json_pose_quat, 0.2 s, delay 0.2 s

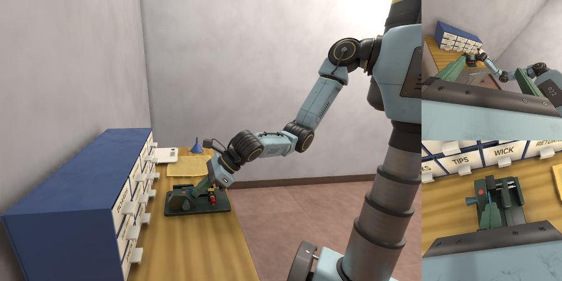R 531 -492 871, 46 -53 -71, -70 -71 7, 0. L 494 111 1247, -5 -100 -7, -92 1 39, 110. Camera 929 -132 1226, -75 -58 -33, -61 79 1
{"right": {"position": [0.531, -0.492, 0.871], "rotation": [0.175, 0.860, -0.339, 0.338], "gripper": 0.000}, "left": {"position": [0.494, 0.111, 1.247], "rotation": [0.578, 0.601, -0.416, 0.362], "gripper": 0.110}}

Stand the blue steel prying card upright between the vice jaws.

{"right": {"position": [0.532, -0.492, 0.865], "rotation": [0.176, 0.859, -0.342, 0.337]}}
